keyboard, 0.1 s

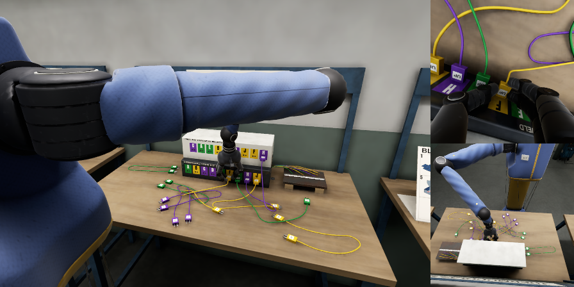R 61 616 1050, 3 97 26, -100 4 -5, 15, tips 0 -18 175, 15 19 177, -15 20 178. Base. Camera 667, -1 38 92, 100 2 0

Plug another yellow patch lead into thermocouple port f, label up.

> z8 thumb 0 -5 2 index 0 4 1 middle 0 5 1
